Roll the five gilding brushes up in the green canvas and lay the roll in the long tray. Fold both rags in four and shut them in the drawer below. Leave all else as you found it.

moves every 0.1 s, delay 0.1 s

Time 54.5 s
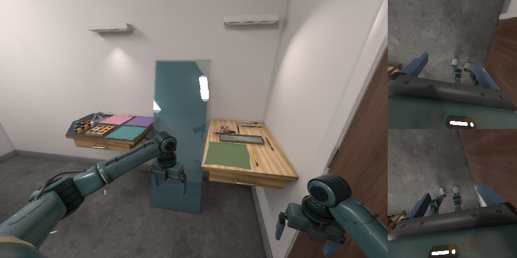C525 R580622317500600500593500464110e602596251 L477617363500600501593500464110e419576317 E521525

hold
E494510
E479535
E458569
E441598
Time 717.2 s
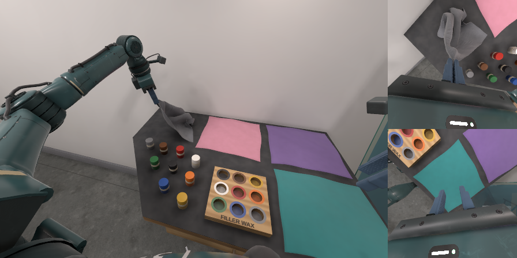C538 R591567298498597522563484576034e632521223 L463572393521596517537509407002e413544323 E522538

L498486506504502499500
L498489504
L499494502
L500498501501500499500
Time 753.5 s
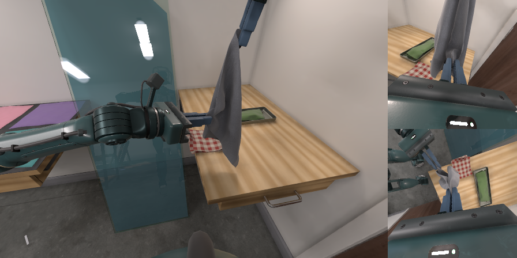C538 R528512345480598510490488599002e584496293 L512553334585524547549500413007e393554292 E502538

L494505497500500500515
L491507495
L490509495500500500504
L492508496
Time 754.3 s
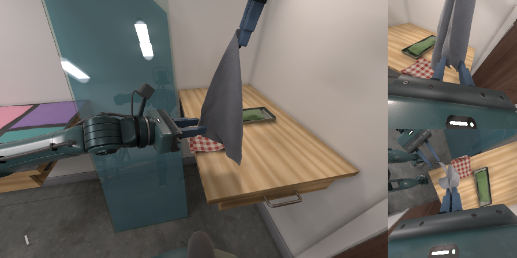C538 R528512345480598510490488599002e584496293 L507557331585524547549500413030e388556287 E502538

hold
L500500500
hold
hold
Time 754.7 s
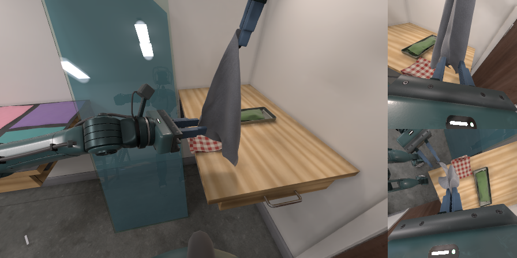C538 R528512345480598510490488599002e584496293 L507557331585524547549500413030e388556287 E502538

hold
hold
hold
hold
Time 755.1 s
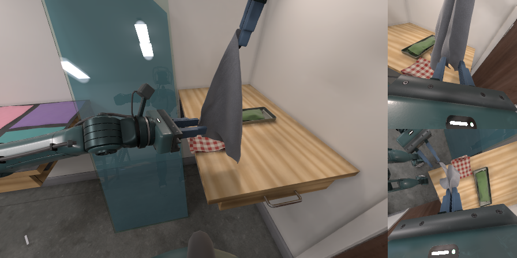C538 R528512345480598510490488599002e584496293 L507557331585524547549500413030e388556287 E502538

hold
hold
hold
hold
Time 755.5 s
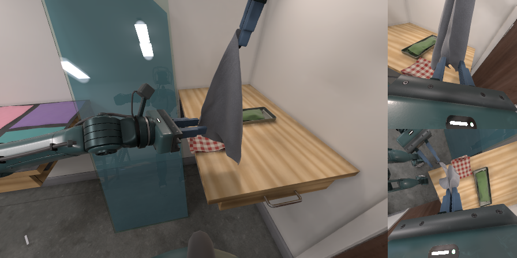C538 R528512345480598510490488599002e584496293 L507557331585524547549500413030e388556287 E502538

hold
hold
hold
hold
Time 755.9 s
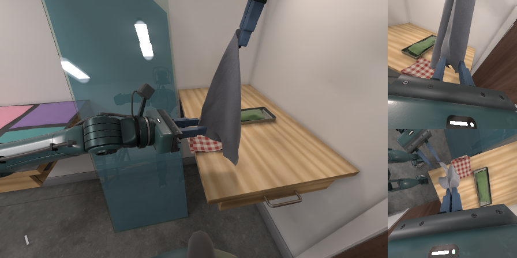C538 R528512345480598510490488599002e584496293 L507557331585524547549500413030e388556287 E502538

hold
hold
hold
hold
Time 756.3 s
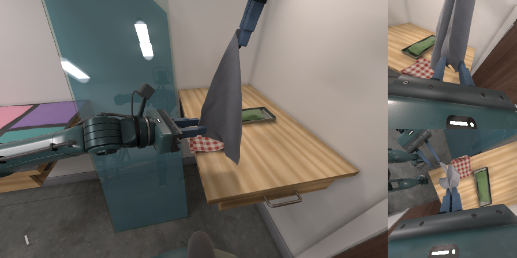C538 R528512345480598510490488599002e584496293 L507557331585524547549500413030e388556287 E502538

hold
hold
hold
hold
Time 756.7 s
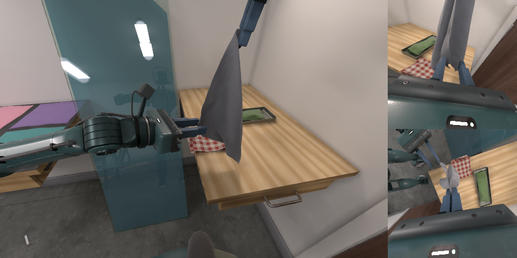C538 R528512345480598510490488599002e584496293 L507557331585524547549500413030e388556287 E502538

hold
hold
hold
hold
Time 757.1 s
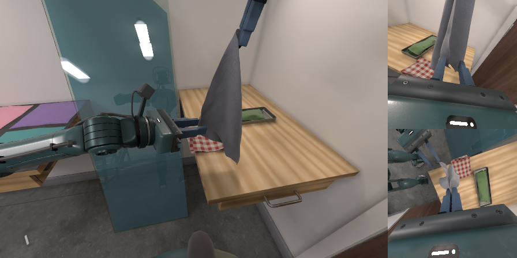C538 R528512345480598510490488599002e584496293 L507557331585524547549500413030e388556287 E502538

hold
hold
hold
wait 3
L499502502500498500503
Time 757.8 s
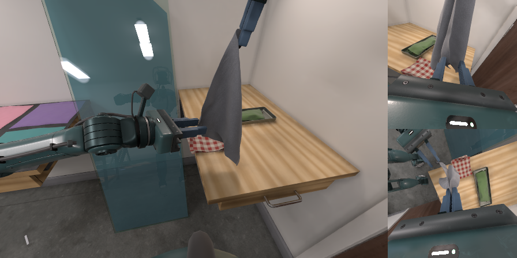C538 R528512345480598510490488599002e584496293 L507557331585524547549500413030e388556287 E502538

L498504504500496500500
L500505506500494500500
L503505508500492500500
L506505508500492500500
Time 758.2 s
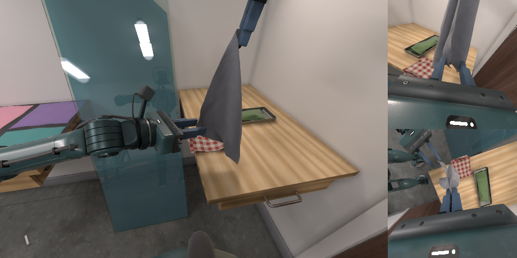C538 R528512345480598510490488599002e584496293 L507559333581524553554500416033e391560288 E502538

L508504507500493500500
L507503505500494500500
L505502503500496500500
L503501502500498500500
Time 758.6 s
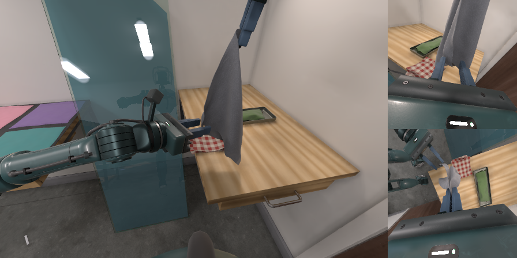C538 R528512345480598510490488599002e584496293 L509561336576524560562500422033e396565291 E502538

L501500501
hold
hold
hold
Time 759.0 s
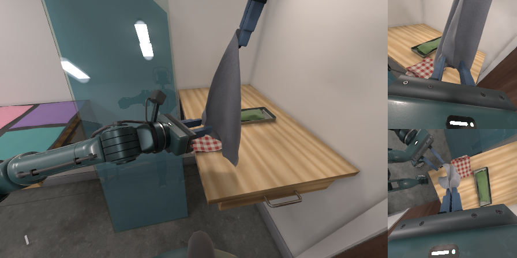C538 R528512345480598510490488599002e584496293 L510561336575524561563500422033e397566291 E502538

hold
hold
hold
hold
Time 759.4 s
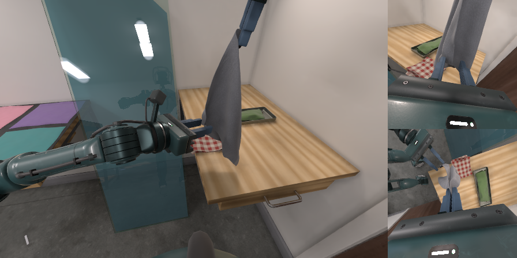C538 R528512345480598510490488599002e584496293 L510561336575524561563500422033e397566291 E502538

hold
hold
hold
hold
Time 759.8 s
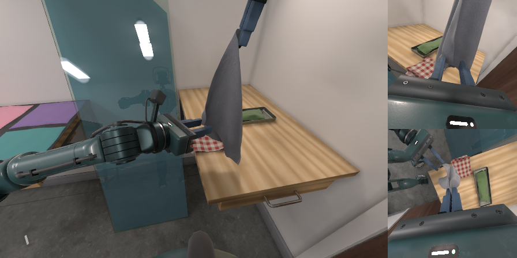C538 R528512345480598510490488599002e584496293 L510561336575524561563500422033e397565291 E502538

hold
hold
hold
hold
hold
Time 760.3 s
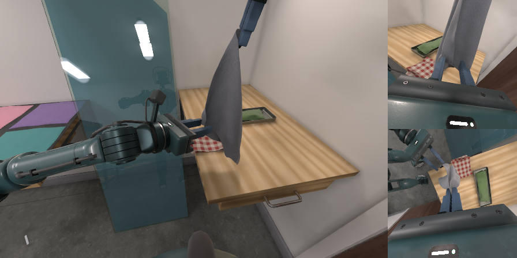C538 R528512345480598510490488599002e584496293 L510561336575524561563500422033e397565291 E502538

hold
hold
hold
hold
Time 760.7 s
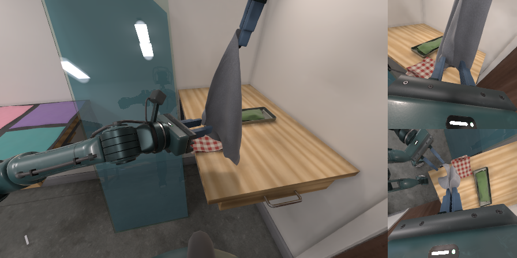C538 R528512345480598510490488599002e584496293 L510561336575524561563500422033e397565291 E502538

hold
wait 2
R501500500500502500500
R503500500500504500500 L499500499
R504500499501507500500 L498499498
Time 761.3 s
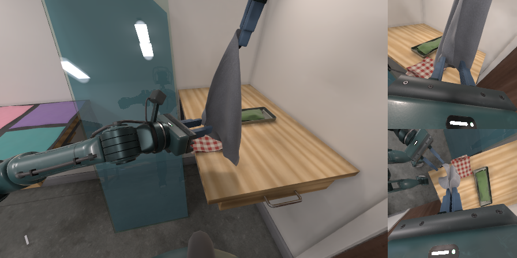C538 R528512345480598510492488599002e584496293 L510561336575524561563500422033e396565291 E502538

R505500498501510500500 L497499498
R506500497500511500500 L497499498
R506500497500511500500 L497499497
R506500498500511500500 L497499497
